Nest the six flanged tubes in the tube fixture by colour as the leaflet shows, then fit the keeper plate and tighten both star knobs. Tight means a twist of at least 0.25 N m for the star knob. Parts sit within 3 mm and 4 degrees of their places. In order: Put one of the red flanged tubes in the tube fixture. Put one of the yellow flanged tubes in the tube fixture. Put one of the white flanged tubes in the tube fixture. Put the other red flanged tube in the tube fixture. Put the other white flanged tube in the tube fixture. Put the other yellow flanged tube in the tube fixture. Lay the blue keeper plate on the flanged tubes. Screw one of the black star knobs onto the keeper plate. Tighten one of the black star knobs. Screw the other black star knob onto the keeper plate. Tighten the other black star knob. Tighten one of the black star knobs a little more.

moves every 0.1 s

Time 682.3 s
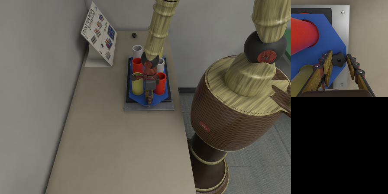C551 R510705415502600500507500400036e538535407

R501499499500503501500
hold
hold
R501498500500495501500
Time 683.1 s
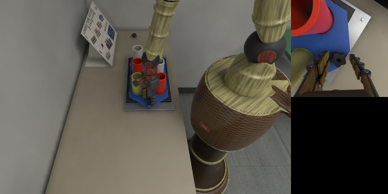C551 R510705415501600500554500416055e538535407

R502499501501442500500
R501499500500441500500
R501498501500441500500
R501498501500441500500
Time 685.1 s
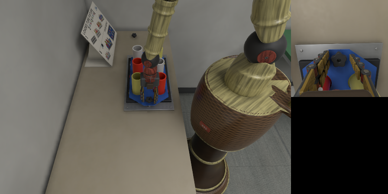C551 R509705415501600499401500486055e537535408

R501498499500464501500
R502498499500485501500
R502498500
hold
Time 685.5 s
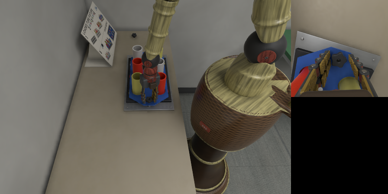C551 R509705415500600499407500464045e538535408

hold
hold
hold
hold
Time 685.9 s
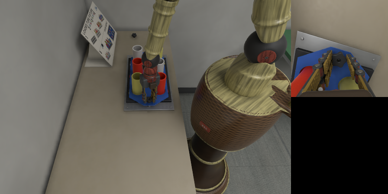C551 R509705415500600499407500464037e538535408

R501499500500522500500
R501499500500543500490
R501499500500554500500
R501499500500554500500
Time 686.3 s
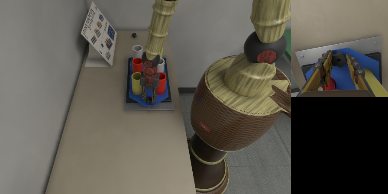C551 R509705415500600499402500522037e537535408

R502499500499555500500
R502499500499555500500
R502499500499555500500
R502499500499554500500
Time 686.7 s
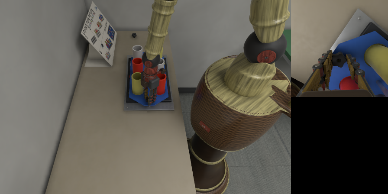C551 R509705415499600500438500578037e536534408

R502499500499555500500
R503499500499555500500
R503499499499555500500
R503499499499555500500
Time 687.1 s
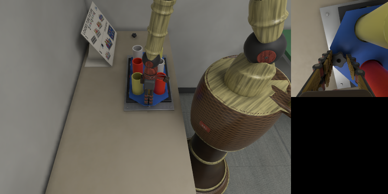C551 R510705416499600501520499598037e535534409

R503499499499555500500e501502499
R503499499499555500500
R502499498499555501500
R502499498499554501500
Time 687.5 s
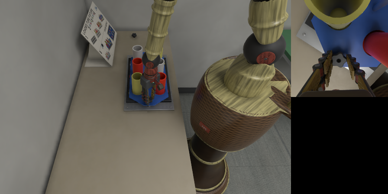C551 R510705416500600501583499555037e536534408

R502499498499554501500
R502499498499555501500
R502499498499555501500
R501499498499555501500
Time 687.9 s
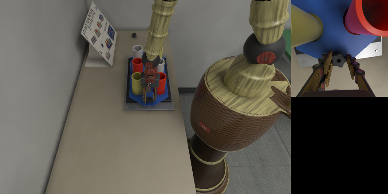C551 R510705415501600501598499481037e536535408

R501499498499555501500
R501499498500555501500
R501499498500555501500
R500499498500555501500
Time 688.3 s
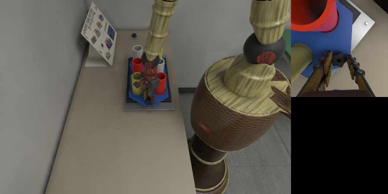C551 R510705415502600500556499417037e537535407

R500499498500555501500
R500499499500551501518
R500499499500533501500
R501499499500514501500
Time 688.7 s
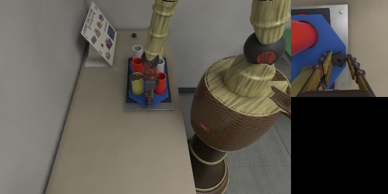C551 R510705415502600500501500400040e537535407

hold
hold
hold
R501498500500496500500
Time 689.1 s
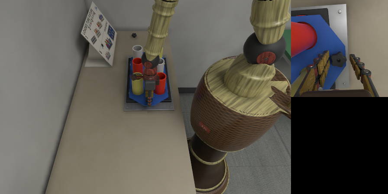C551 R510705415501600500500500400055e537535408

R501498500500477500500
R502498500501455501500
R502499500501444501500
R502499501500442500500
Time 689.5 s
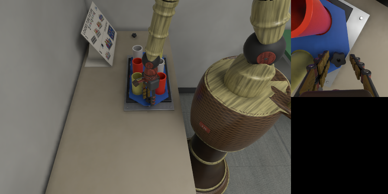C551 R510705415500600501558500419055e537535407

R501498501500441499500
R501498501500441500500
R501498501500441500500
R502499501500442500500
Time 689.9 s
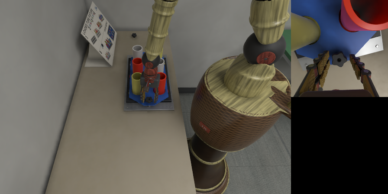C551 R510705415500600501599500489055e537535408

R501499501501442500500
R501498500501441500500
R500498500500441500500
R501498500500442500500
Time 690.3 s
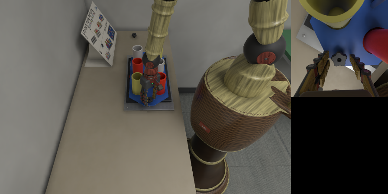C551 R510705415500600501581500559055e535534408

R501499501500442500500
R501498500500441500500
R500499500500441500500
R500498499500441500500
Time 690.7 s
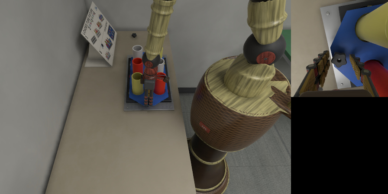C551 R510705415499600500511500599055e535534409

R501499499501442500500
R501498499501442501500
R501498499500441500500
R501498500500441500500
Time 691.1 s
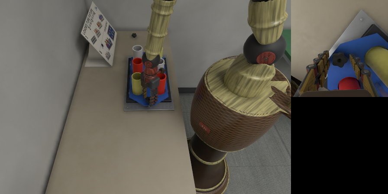C551 R509705415499600500433500575055e535534409

R501499500500441500500
R501499499500442500500
R501498499500442500500
R502498498500445500475
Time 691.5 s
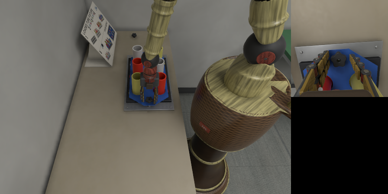C551 R509705415501600499400501501055e536535408

R502498499500464501500
R501498500500485501500
hold
hold
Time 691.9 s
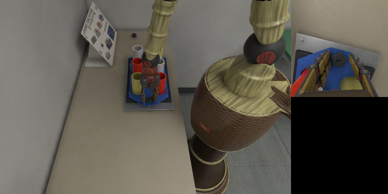C551 R509705415500600499405500468047e537535408

hold
hold
hold
hold
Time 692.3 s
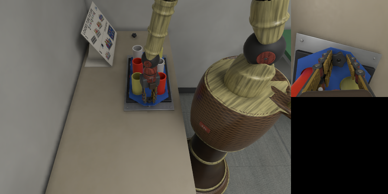C551 R509705415500600499405500469037e537535408

hold
R501498500500500500490
R502498500
hold
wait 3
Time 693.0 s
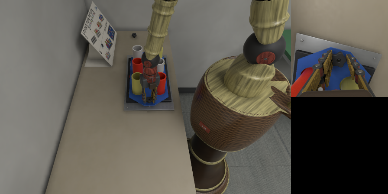C551 R509705415500600499405500469037e537535408

R502498500500521500500
R502498501500543500500
R502498501500553500500
R502498501500554500500
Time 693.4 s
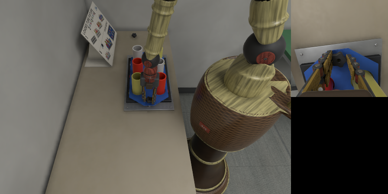C551 R509705415500600499401500516037e536535409

R502498501500555500500
R502498501500555500500
R503498500500554500500
R503498500500554500500
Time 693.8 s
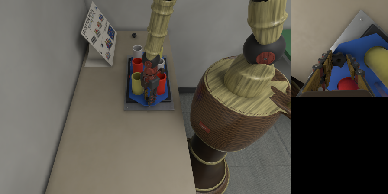C551 R509705415499600500441500580037e535534409

R503498500499554500500
R503498500499554500500
R503498500500554500500
R503498500499555500500
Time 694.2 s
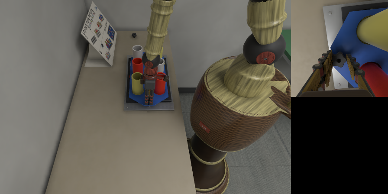C551 R510705416499600501513499599037e534534409

R503498499499555501500
R503498499500554501500
R503498499499554500500
R503498499499554500500
